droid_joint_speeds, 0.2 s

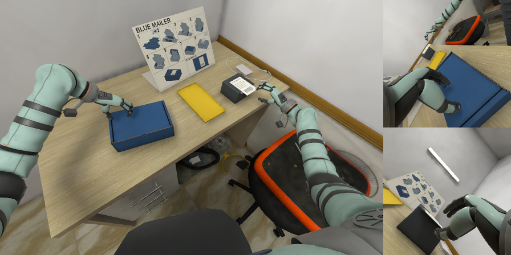R joints 22 35 20 62 138 -58 -80, 594 -443 91, 75 35 -56, 50 24 83, 37, tips 13 14 104, 18 64 106, 4 64 105. L joints 52 35 -21 83 107 -105 -15, 551 156 119, 2 4 -100, -15 99 4, 47, tips 12 -11 105, 18 -69 106, 3 -72 105. Torso joints 221. Base. Head -12 47. Camera 148 -17 573, 55 -14 -82, -20 -98 3

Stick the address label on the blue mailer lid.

[0.22, -0.06, -0.04, -0.25, -0.05, -0.01, -0.11, 0.64, 0.000, 0.011, 0.000, 0.000, -0.018, 0.000, 0.000, -0.016, 0.000, 0.20, -0.08, 0.12, -0.28, -0.22, 0.19, -0.26, 0.56, -0.001, 0.010, 0.001, 0.000, 0.013, 0.000, 0.000, 0.014, 0.000, 0.000, 0.000, 0.000, 0.00, 0.00, 0.00]
